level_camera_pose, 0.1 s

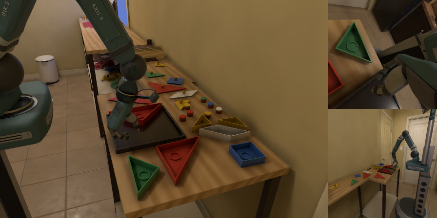R -119 462 662, 22 91 35, -76 39 -53, 19, tips 15 14 125, 21 47 121, 4 49 120. Base. Camera 532, 0 48 88, 100 1 0
R470615416522591535424539447019t500500500i500500500m500500500 B500500500

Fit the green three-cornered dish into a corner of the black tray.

R472616403528591531417539460019i500500499
